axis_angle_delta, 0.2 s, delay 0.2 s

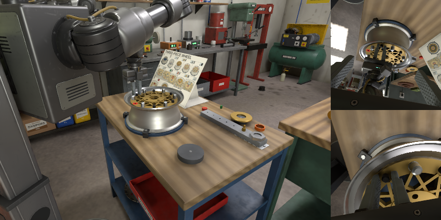R 461 -68 134, 0 0 -100, 91 -41 0, 21. L 535 110 307, -21 -60 -77, 94 -33 0, 110. Base. Camera -295 -621 477, 80 42 -43, 46 -89 -1

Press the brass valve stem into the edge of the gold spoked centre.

right position: -0.1 0.0 0.3; rotation: -0.71 0.55 0.44 0.1; gripper: 2.2
left position: 0.0 0.0 0.0
base: 0.0 0.0 0.0
